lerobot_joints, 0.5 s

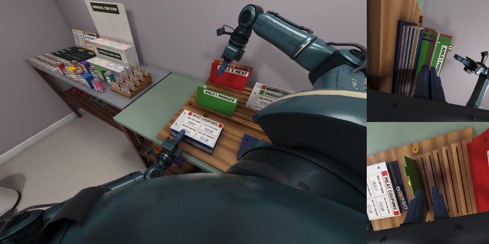R joints 81 82 -68 84 96 -91 -22, 448 -514 230, 21 16 -97, 42 -91 -6, 16. L joints 49 6 -104 89 114 34 -152, 362 -231 65, 43 -90 0, 0 0 100, 2. Torso joints 390. Base. Head -35 49. Camera 93 -45 515, 54 -38 -75, -58 -81 0
{"right_j1.pos": 81.2, "right_j2.pos": 81.9, "right_j3.pos": -67.8, "right_j4.pos": 83.7, "right_j5.pos": 96.1, "right_j6.pos": -91.0, "right_j7.pos": -21.8, "right_grip.pos": 14, "left_j1.pos": 48.9, "left_j2.pos": 6.0, "left_j3.pos": -104.4, "left_j4.pos": 89.5, "left_j5.pos": 113.9, "left_j6.pos": 33.6, "left_j7.pos": -152.4, "left_grip.pos": 1, "t1.pos": 389.7, "forward.pos": 0.0, "left.pos": 0.0, "turn_left.pos": 0.0, "pan.pos": -35.5, "tilt.pos": 48.8}

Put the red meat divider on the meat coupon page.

{"right_j1.pos": 83.3, "right_j2.pos": 80.1, "right_j3.pos": -66.0, "right_j4.pos": 59.6, "right_j5.pos": 94.2, "right_j6.pos": -91.2, "right_j7.pos": -44.2, "right_grip.pos": 14, "left_j1.pos": 48.4, "left_j2.pos": 6.1, "left_j3.pos": -104.5, "left_j4.pos": 88.8, "left_j5.pos": 112.3, "left_j6.pos": 33.0, "left_j7.pos": -151.1, "left_grip.pos": 0, "t1.pos": 393.4, "forward.pos": 0.0, "left.pos": 0.0, "turn_left.pos": 0.0, "pan.pos": -35.4, "tilt.pos": 48.8}
